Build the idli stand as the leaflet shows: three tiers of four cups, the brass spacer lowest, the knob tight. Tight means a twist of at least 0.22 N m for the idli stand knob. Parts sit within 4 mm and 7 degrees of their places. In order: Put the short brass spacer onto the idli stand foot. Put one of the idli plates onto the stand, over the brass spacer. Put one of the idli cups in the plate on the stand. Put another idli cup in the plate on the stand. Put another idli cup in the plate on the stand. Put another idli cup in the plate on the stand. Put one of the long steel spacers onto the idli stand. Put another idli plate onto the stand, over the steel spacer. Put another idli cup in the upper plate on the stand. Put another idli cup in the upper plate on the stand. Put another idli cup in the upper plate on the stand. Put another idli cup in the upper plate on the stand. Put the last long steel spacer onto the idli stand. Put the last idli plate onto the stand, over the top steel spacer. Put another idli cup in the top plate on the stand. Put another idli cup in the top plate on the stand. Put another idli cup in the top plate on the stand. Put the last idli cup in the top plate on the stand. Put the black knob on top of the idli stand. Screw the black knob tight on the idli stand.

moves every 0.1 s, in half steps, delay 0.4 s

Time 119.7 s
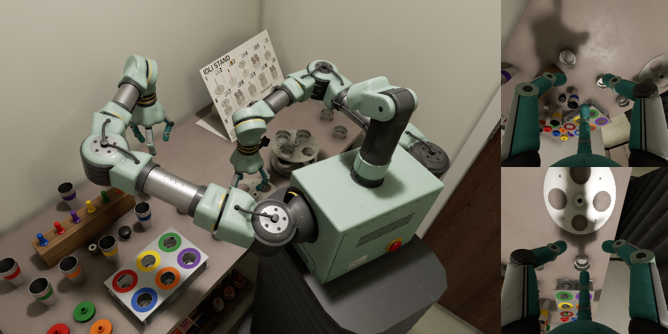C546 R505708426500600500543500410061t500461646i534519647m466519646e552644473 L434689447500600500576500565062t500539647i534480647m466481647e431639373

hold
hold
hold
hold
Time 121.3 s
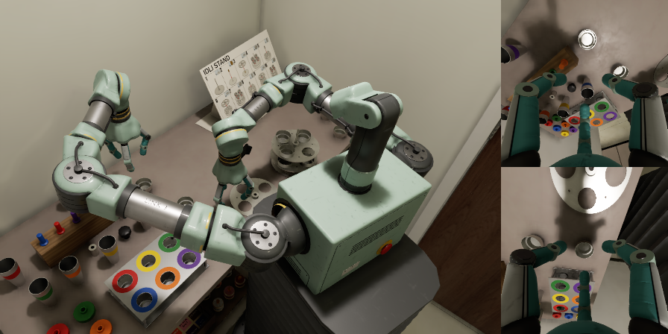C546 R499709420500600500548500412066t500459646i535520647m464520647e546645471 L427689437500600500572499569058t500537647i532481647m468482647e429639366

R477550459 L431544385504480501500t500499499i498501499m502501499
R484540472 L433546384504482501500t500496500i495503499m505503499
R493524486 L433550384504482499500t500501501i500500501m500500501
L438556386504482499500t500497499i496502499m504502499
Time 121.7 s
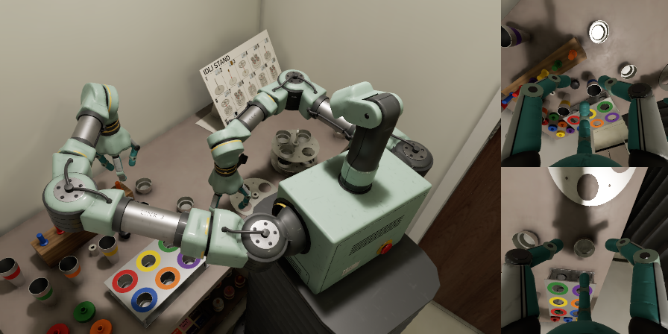C546 R495716414500600500548500412072t500455646i538522647m462522646e540651466 L419694425501600503564497577047t500532646i527485647m473484646e427644351

L444564391504480499500t500501501i502499501m497499501
L456572401504480501500
L475582424504480501500i503498501m497498501
L495588451504480501500
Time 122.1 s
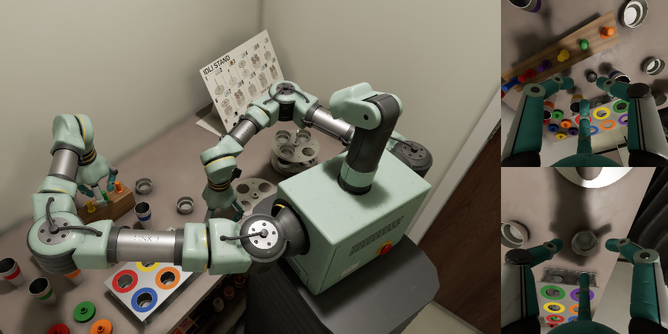C546 R492723410500600500548500412072t500455646i538522647m462522646e537655463 L408702407501600506556495583040t500529646i524487646m477487646e427650334

L508580474504480501500
L511566490504480501500
L509540497
L506518498503492501500
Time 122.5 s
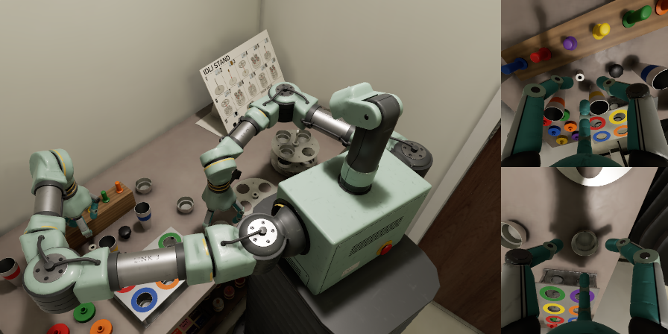C546 R492723410500600500548500412072t500455646i538522647m462522646e537655463 L401714392501600508546492588042t500530647i525486646m475486646e429656322

hold
hold
hold
hold
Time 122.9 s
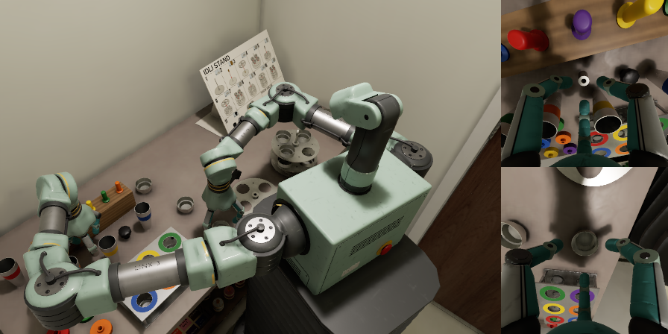C546 R492723410500600500548500412072t500455646i538522647m462522646e538655463 L402725390500599510538491592043t500530647i525485646m475485646e430658320

hold
R504534501t500504500i496498500m504498500
R506566500t500505500
R506574500499500498500i495498500m504498500
R506558500t500505500i495497500m504497500
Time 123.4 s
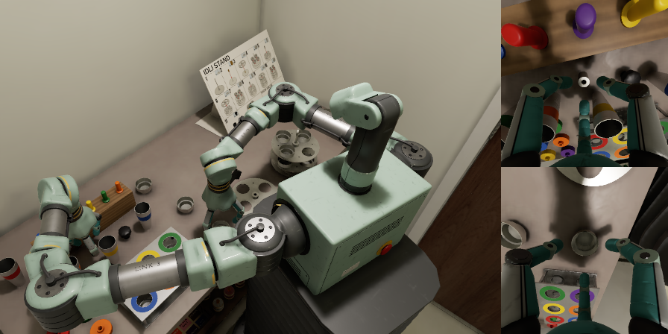C546 R492723410500600500548500412072t500455646i538522647m462522646e537655463 L402725390499599511537490592043t500530647i525485646m475485646e430658319

R504532499t500504500i496497500m504497500
Rt500504500i496497500m504497500
Rt500504500i495497500m504498500
Rt500504500i495498500m504498500
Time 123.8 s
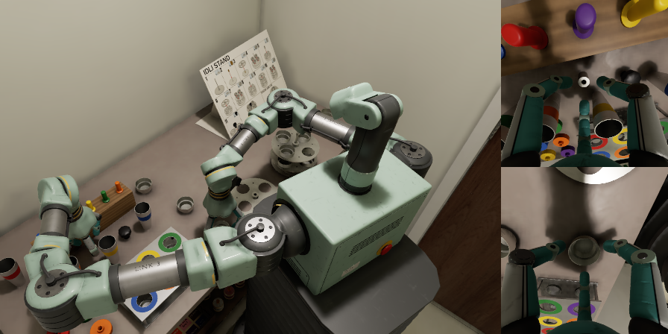C546 R493734410501600500548500412061t500461646i533519647m466520647e537661463 L402725390499599511537490592043t500530647i525485646m475485646e430658319

Rt500504500i495498500m504498500
Rt500504500i495497500m504498500
Rt500501500i497498499m503499499
R504494499t500504499i493496498m507496498
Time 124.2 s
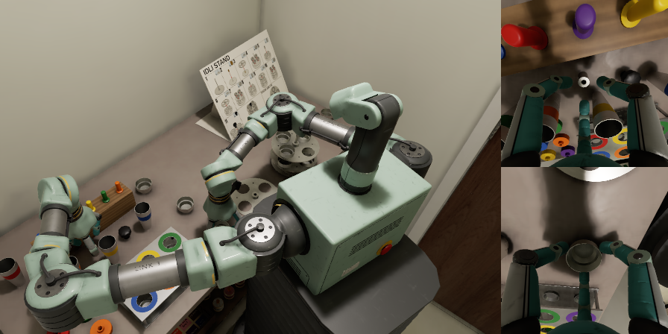C546 R493735410501600500548499412052t500466646i529516647m470517647e537663463 L402725390499599511537490592043t500530647i525485646m475485646e430658319

R502482499t500507498i490494496m510494497
R505464502
R508446512
R520434527t500507498
R540432552
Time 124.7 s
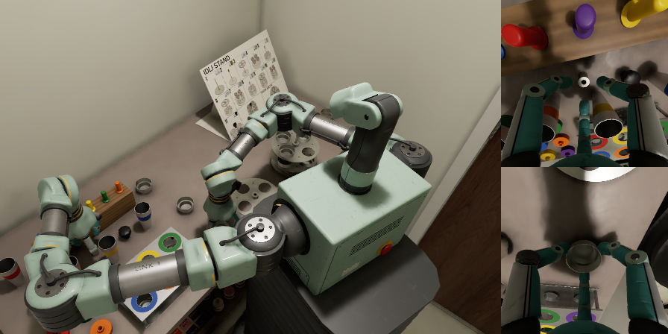C546 R493734410501600500548500412048t500467647i527515647m471516647e537663463 L402725390499599511537490592043t500530647i525485646m475485646e430658319

R565436574m510496497
R587444588
R603452593
R614458587
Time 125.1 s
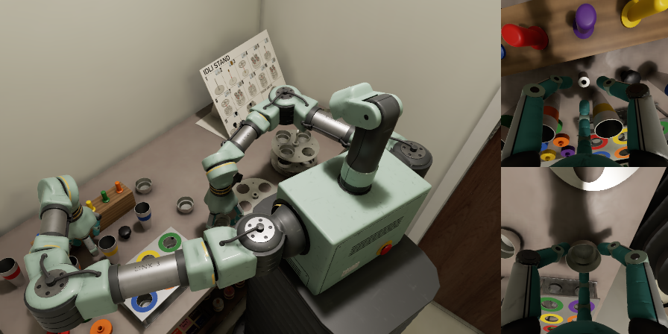C546 R495726413501600500548500412048t500467646i527515647m471516646e540656466 L402725390499599511537490592043t500530647i525485646m475485646e430658319

R619462583
R624464579
R625466576500502500500
R629468575
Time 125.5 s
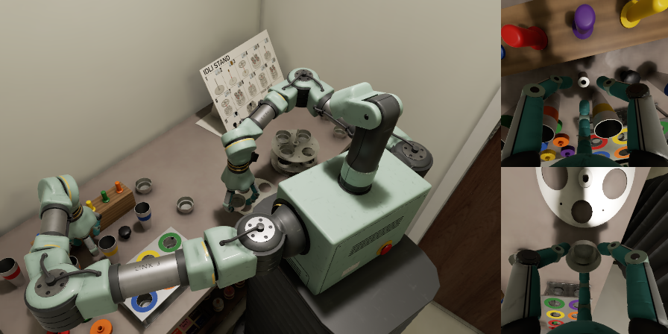C546 R509718428500600500548500412048t500467646i527515647m472516646e556650480 L402725390499599511537490592043t500530647i525485646m475485646e430658319

R629468575
R629470575
R627470576
R626472578
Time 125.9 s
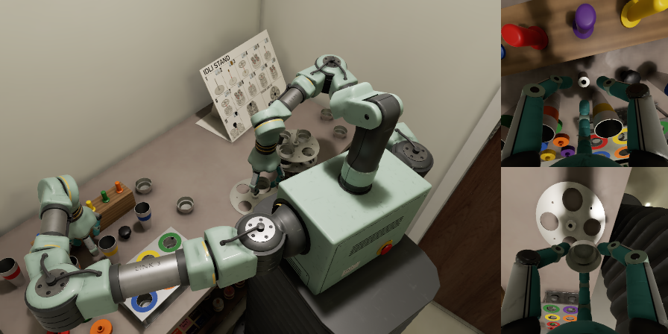C546 R529713441500600500547500412048t500467646i527515647m472516646e577646491 L402725390499599511537490592043t500530647i525485646m475485646e430658319

R621472584
R616476592
R604480601
R575490607
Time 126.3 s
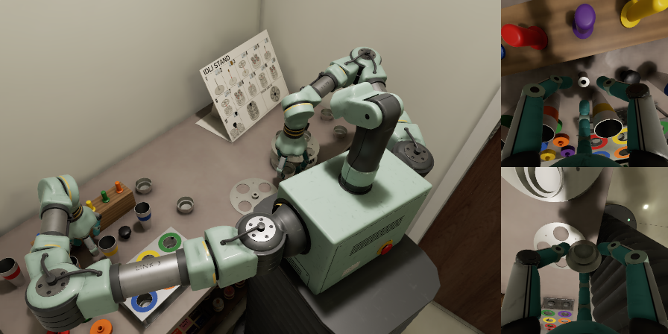C546 R548708453500600500547500412048t500467646i527515647m472516646e604642496 L402725390499599511537490592043t500530647i525485646m475485646e430658319

R547500606 L502498499
R517510589
R502518565
R496516536
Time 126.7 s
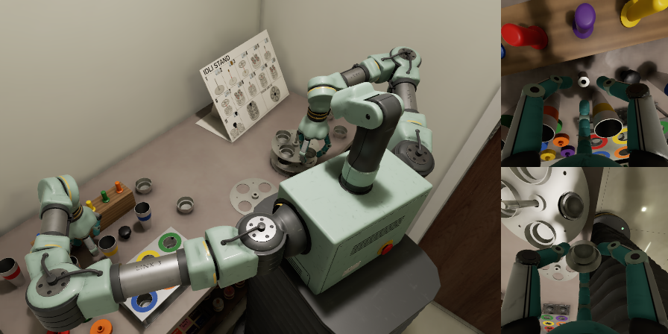C546 R566705471500600499547499412048t500467646i527515647m472516646e631641493 L402725390499599511537490592043t500530647i525485646m475485646e430658319

R497508516
Ri490496497m509495497
hold
hold
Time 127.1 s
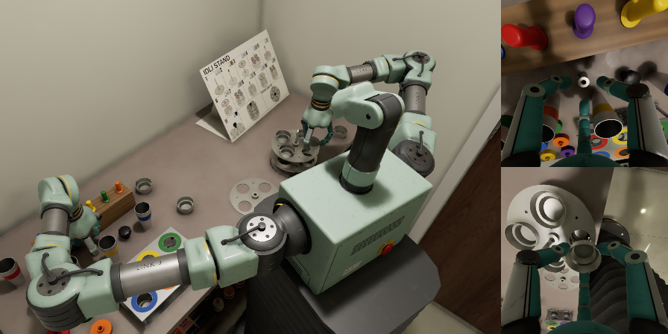C546 R566707481500600499547499412048t500467646i527515647m472516646e636643492 L402725390499599511537490592043t500530647i525485646m475485646e430658319

hold
R500518500
R501538502
R501546502502498499500
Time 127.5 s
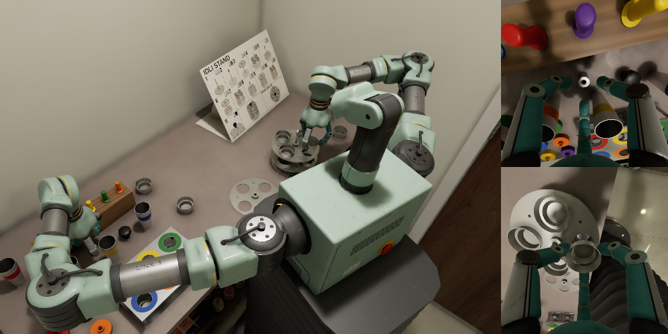C546 R566708482500600500547499412048t500467646i527516647m471516646e635643492 L402725390499599511537490592043t500530647i525485646m475485646e430658319

R502540499
R502526499
R503516497501500502500
R502508499
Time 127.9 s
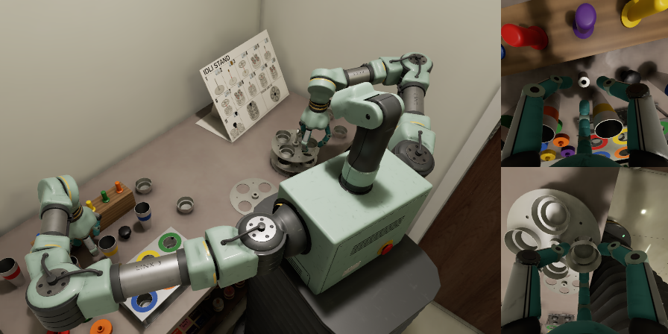C546 R566712482501600500547500412048t500467646i527516647m471516646e635645492 L402725390499599511537490592043t500530647i525485646m475485646e430658319

hold
hold
hold
Rt500505499i493496498m507496498 L502522499t500495499i497502500m503502500
